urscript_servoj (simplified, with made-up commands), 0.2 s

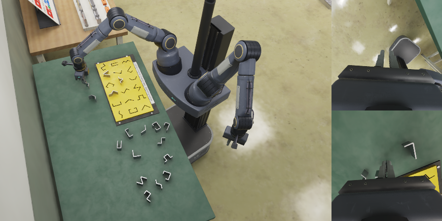R joints 4 49 -23 75 -3 52 22, 552 -363 53, 1 0 -100, -62 -78 0, 2. L joints 9 -7 -57 120 -19 47 -27, 151 499 146, 0 0 -100, 48 -88 0, 13. Torso joints 578. Base. Camera 871 778 1457, -36 -41 -84, -80 60 6
right: servoj([0.0638, 0.8502, -0.3957, 1.3130, -0.0485, 0.8995, 0.3852])
right: rq_move(250)
left: servoj([0.1490, -0.1241, -0.9973, 2.0905, -0.3282, 0.8179, -0.4666])
left: rq_move(224)
set_torso([0.578])
set_base([0.000, 0.000, 0.0000])

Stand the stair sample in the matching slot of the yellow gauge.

right: servoj([0.0469, 0.7712, -0.3945, 1.3678, -0.0774, 0.9278, 0.3324])
right: rq_move(254)
